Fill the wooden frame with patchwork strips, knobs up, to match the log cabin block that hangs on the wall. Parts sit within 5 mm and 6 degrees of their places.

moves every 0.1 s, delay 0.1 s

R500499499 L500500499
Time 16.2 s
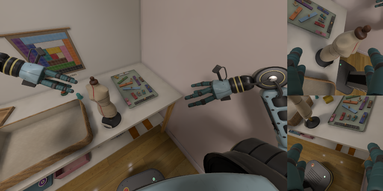C547 R551578323431565532556520581112t519434631i519566631m481566631r481434631e607587246 L417564327570568524562460433112t519566631i519434631m481434631r481566631e374559244

R500497499 L500498499
R500492499e500492500 L500492499e500493501
R500485499e500484500 L500484499e500484500
R500476499e500477500 L500476498e500477501
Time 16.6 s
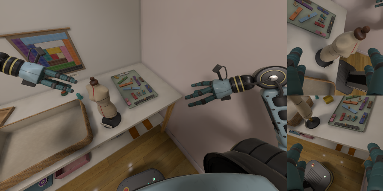C547 R551578323431566532556520581112t519434631i519566631m481566631r481434631e607586246 L417564327570568524562459433112t519566631i519434631m481434631r481566631e374559244

R500469498e501472502 L500469498e501472501
R500466498e501470503 L500466498e501470502
R500467499e501470503 L500467499e501470502
R500471499e501471501 L500470499e500471501
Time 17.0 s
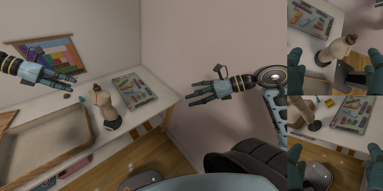C547 R551577323431566532556520580112t519434631i519566631m481566631r481434631e608586247 L417563327570568524562459433112t519566631i519434631m481434631r481566631e375559245

R500473499e501473500 L500473499e500473501
R500474499e500474500 L500475499e500475500
R500473499e500473501 L500473499e500474501
R500473499e500473500 L500473499e500474501
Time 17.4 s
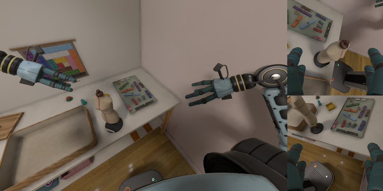C547 R551577323431566532556520581112t519434631i519566631m481566631r481434631e608586247 L417563327570568524562459433112t519566631i519434631m481434631r481566631e375559245

R500473499e500473500 L500472499e500473501
R500475499e500473499 L500475499e500474500
R500480498e499476497 L500481498e500477498
L500489498
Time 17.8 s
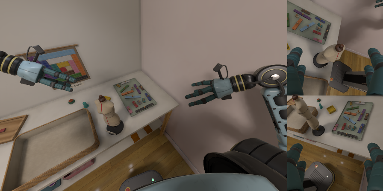C547 R551578323431566531556520581112t519434631i519566631m481566631r481434631e607586247 L417563327570568524562460433112t519566631i519434631m481434631r481566631e374559245

hold
hold
hold
hold
R500499499 B499507506
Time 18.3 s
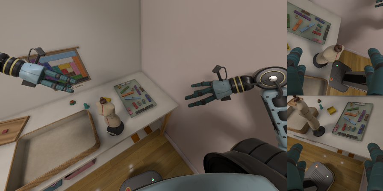C547 R551578323431566531556520581112t519434631i519566631m481566631r481434631e607587246 L417564327570568524562459433112t519566631i519434631m481434631r481566631e374559244

B497521516
B495535527
B493545535
B492551539
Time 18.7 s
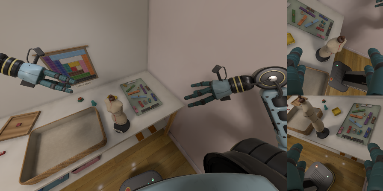C547 R550578323431565531556520581112t519434631i519566631m481566631r481434631e606586245 L416564326569568524562460433112t519566631i519434631m481434631r481566631e372559243

B491551538
B492544534
B495533526
B497519515
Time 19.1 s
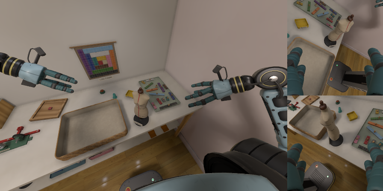C547 R552578323432566532556519581112t519434631i519566631m481566631r481434631e610587247 L417564327570567524562459433112t519566631i519434631m481434631r481566631e377559245

L507499503
hold
hold
hold
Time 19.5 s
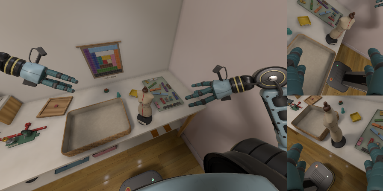C547 R551579323431565531556520580112t519434631i519566631m481566631r481434631e606586246 L417564327569568524562460433112t519566631i519434631m481434631r481566631e374559244

hold
hold
hold
hold
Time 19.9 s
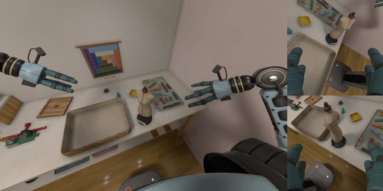C547 R552578323431566532556520581112t519434631i519566631m481566631r481434631e608587246 L417564327570568524562459433112t519566631i519434631m481434631r481566631e375559245

hold
R500499499500500501500
R495496499499501504500
R488491501496502512500
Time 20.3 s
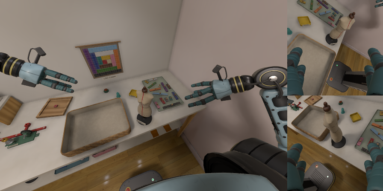C547 R551578323430565532556521580112t519434631i519566631m481566631r481434631e607587246 L417564327570568524562459433112t519566631i519434631m481434631r481566631e374559244

R480483504492504523500e498503502
R474473508487506535500e497505502
R473462512481508546500e496507502
R477451518474510557500e493511503
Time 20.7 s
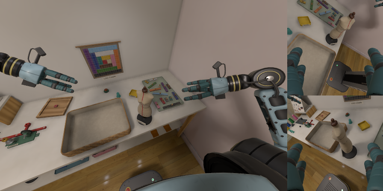C547 R543570326414541529548549572112t519434631i519566631m481566631r481434631e606588247 L417564327570568524562460433112t519566631i519434631m481434631r481566631e374559244

R488442528464512568500e491513504
R505440542454513577500e489515505
R528449559443513585500e487517506
R550471577432511591500e486518506
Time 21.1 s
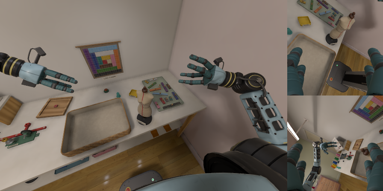C547 R542549339410478538490595531112t519434631i519566631m481566631r481434631e604592249 L417564327570568524562460433112t519566631i519434631m481434631r481566631e374559244

R567508591423509596500e485519507
R572556597415507599500e484519507
R567603591412507598500e485517507
R560632570414510591500e490510505
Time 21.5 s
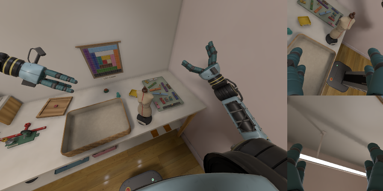C547 R566559371461458582408524468112t519434631i519566631m481566631r481434631e599598252 L417564327570568524562460433112t519566631i519434631m481434631r481566631e374559244

R550640543418513582500e498502504
R533637519421512578500e503496508
R508627502425511581500e504493518
R484613490428514584500e502493525
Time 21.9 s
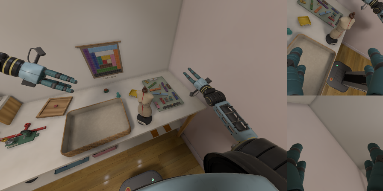C547 R580607383484522596438422508112t519434631i519566631m481566631r481434631e599597254 L417564327570568524562460433112t519566631i519434631m481434631r481566631e374559244

R469594481431517580500e502491529
R464573472433520572500e502490529
R465552467437520562500e502489527
R468531472445521554500e500491524
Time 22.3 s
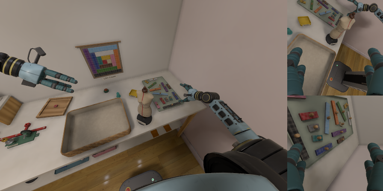C547 R568637375460564566521437575112t519434631i519566631m481566631r481434631e600595263 L417564327570568524562459433112t519566631i519434631m481434631r481566631e374559244

R473511487458522546500e495496523
R477497505471522538500e490502521
R482490517482520529500e488505518
R487489518490515520500e489505514
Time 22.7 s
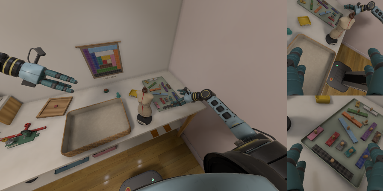C547 R559639374442564551560490579112t519434631i519566631m481566631r481434631e597595270 L417564327570568524562460433112t519566631i519434631m481434631r481566631e374559244

R492492512495510512500
R496495505
hold
hold
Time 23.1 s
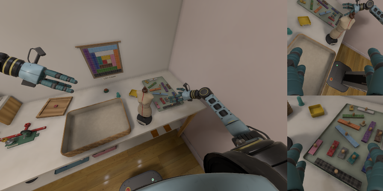C547 R557637377440560554567500574112t519434631i519566631m481566631r481434631e596595272 L417564327570568524562460433112t519566631i519434631m481434631r481566631e374559244

hold
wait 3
R500498498
hold
hold
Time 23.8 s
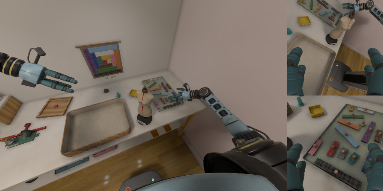C547 R557637377441560554567500574112t519434631i519566631m481566631r481434631e596595272 L417564327570568524562459433112t519566631i519434631m481434631r481566631e374559244

hold
R500504499t500502500i500498500m500498500r500502500
R500509499t500512500i500488500m500488500r500512500
R499514500
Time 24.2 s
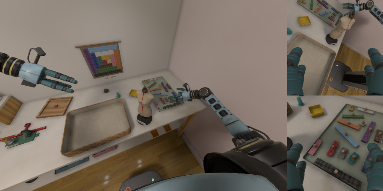C547 R557638377441560554567500574109t519438631i519563631m481563631r481437631e595596272 L417564327570568524562459433112t519566631i519434631m481434631r481566631e374559244

R500517500t500511500i500489500m500489500r500511500
R500520500t500511499i500490499m500490499r500511499
R500521500501500501500t500511500i500489500m500489500r500511500
R499521500t500511500i500489500m500489500r500511500
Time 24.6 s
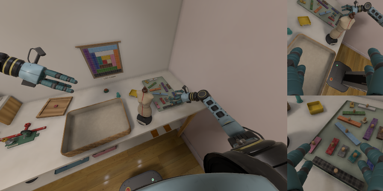C547 R557643378440560554567500574084t519451631i519551631m481551631r481450631e593598272 L417564327570568524562460433112t519566631i519434631m481434631r481566631e374559244

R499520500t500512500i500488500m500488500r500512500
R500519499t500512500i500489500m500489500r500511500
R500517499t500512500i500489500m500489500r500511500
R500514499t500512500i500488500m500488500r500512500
